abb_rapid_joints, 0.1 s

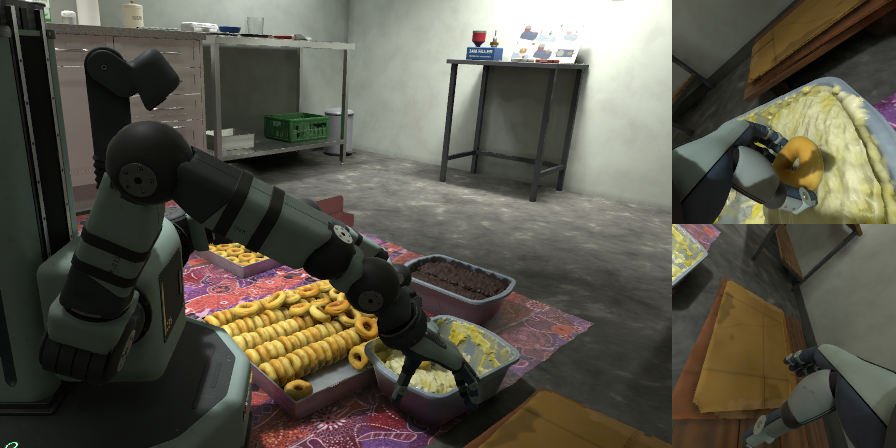R joints 161 13 2 108 7 -16 -15, 540 -249 386, 0 0 -100, 100 7 0, 81, tips 13 -10 103, 18 89 104, 3 90 105, -11 90 102. L joints 100 15 -5 49 -32 -25 -16, 648 250 130, -14 -11 -98, -90 42 9, 61, tips 13 -2 105, 18 -76 106, 3 -76 105, -11 -71 103. Torso joints 18. Base. Camera 361 -854 834, 6 95 -31, 100 -5 4
T_ROB_R: MoveAbsJ [161.0,13.3,1.5,107.6,6.7,-16.1,-15.2], vmax, fine, tool0;
T_ROB_R: g_MoveTo 80.6;
T_ROB_R: Set_thumb [12.5,-10.4,103.3];
T_ROB_R: Set_index [17.7,89.0,104.3];
T_ROB_R: Set_middle [3.3,89.6,105.3];
T_ROB_R: Set_ring [-10.6,89.9,102.2];
T_ROB_L: MoveAbsJ [99.6,14.9,-4.6,49.3,-31.6,-24.8,-16.4], vmax, fine, tool0;
T_ROB_L: g_MoveTo 61.3;
T_ROB_L: Set_thumb [12.5,-2.3,104.6];
T_ROB_L: Set_index [17.5,-76.0,105.6];
T_ROB_L: Set_middle [3.3,-76.4,105.2];
T_ROB_L: Set_ring [-10.5,-70.6,102.5];
Set_torso [17.7];
Set_base [0.0,0.0,0.0];

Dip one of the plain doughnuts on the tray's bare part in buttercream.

T_ROB_L: MoveAbsJ [97.3,16.3,-3.5,45.6,-36.9,-28.3,-20.7], vmax, fine, tool0;
T_ROB_L: g_MoveTo 45.8;
T_ROB_L: Set_thumb [12.7,-4.6,105.2];
T_ROB_L: Set_index [17.5,-72.7,105.9];
T_ROB_L: Set_middle [3.3,-75.7,105.3];
T_ROB_L: Set_ring [-10.6,-71.0,102.5];
